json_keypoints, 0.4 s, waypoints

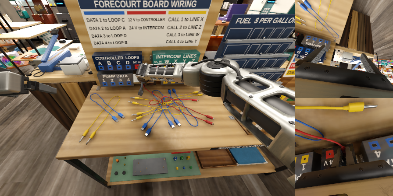R 690 -64 68, 66 -5 -75, 7 100 -1, 12. L 445 330 240, 64 0 -77, 0 100 0, 110. Base. Head -8 43. Camera 121 -11 469, 73 -10 -68, -13 -99 0
{"right": {"points": [611.4, -57.2, 158.3, 689.1, -79.8, 68.2, 691.5, -47.4, 68.1]}, "left": {"points": [367.5, 329.9, 332.0, 444.7, 394.7, 240.0, 444.9, 264.7, 240.4]}, "base": [0.0, 0.0, 0.000], "head": [-0.135, 0.750]}

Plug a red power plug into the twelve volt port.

{"right": {"points": [612.7, -58.2, 157.8, 691.2, -86.8, 68.6, 694.3, -40.7, 68.5]}, "left": {"points": [368.2, 329.9, 331.6, 445.3, 394.7, 239.5, 445.4, 264.7, 240.0]}, "base": [0.2, 0.0, 0.000], "head": [-0.135, 0.747]}
